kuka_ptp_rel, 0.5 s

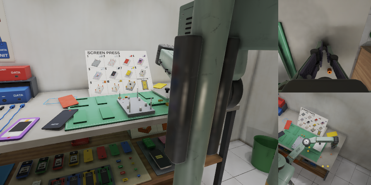R joints 7 101 96 54 78 92 118, 782 -374 28, 0 0 -100, 2 -100 0, 9. Torso joints 591. Base. Camera -59 284 284, 90 -33 -28, -34 -94 1

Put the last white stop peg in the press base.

PTP_REL {A1 -11.94, A2 3.92, A3 -3.33, A4 15.32, A5 -2.54, A6 1.23, A7 -3.84}
GRIP(6.3)
